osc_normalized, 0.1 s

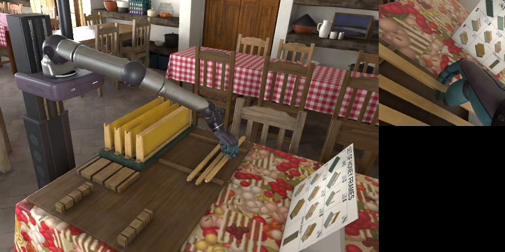R 744 285 817, 0 0 -100, 100 1 0, 14, tips 15 33 124, 23 62 125, 6 62 125, -10 41 58, -22 41 52. Base. Camera 1100 -802 1526, -41 79 -45, 88 48 5

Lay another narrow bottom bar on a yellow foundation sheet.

[-0.001, -0.003, 0.020, 0.000, 0.000, 0.000, 1.00, 0.000, 0.000, 0.000, 0.000, 0.000, 0.000, 0.000, 0.000, 0.000, 0.000, 0.000, 0.000, -0.002, 0.006, -0.006, 0.000, 0.000, 0.000]
